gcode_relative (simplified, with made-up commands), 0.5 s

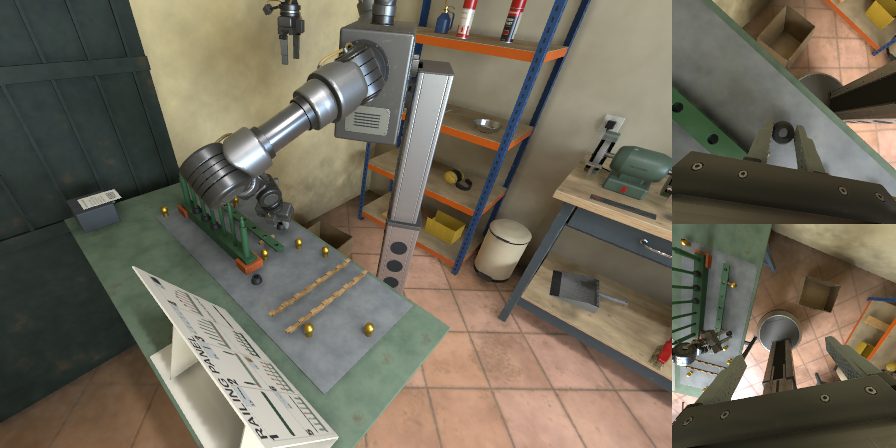R 361 -138 506, 0 0 -100, 0 -100 0, 110. L 298 194 43, -1 -45 -89, -100 3 0, 30. Base. Camera -37 1026 710, 14 -79 -60, -98 -21 6

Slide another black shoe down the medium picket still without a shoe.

T2 G91 G1 X33.0 Y29.8 Z100.1 A0.7 B-0.1 C-9.6 S0.4
